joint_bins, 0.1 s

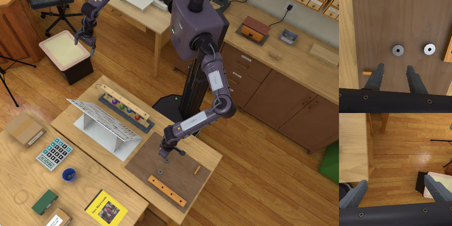R joints 96 45 -108 81 -62 -7 -92, 633 -281 1112, 34 -3 -94, 57 -79 24, 110. L joints 88 82 -124 90 -52 -1 41, 373 505 958, 3 0 -100, 85 53 2, 43. Torso joints 923. Base. Camera 641 887 2326, -25 -40 -88, -92 38 9

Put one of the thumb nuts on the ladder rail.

128 128 128 128 128 128 128 255 123 123 127 121 133 131 127 100 128 128 128 128
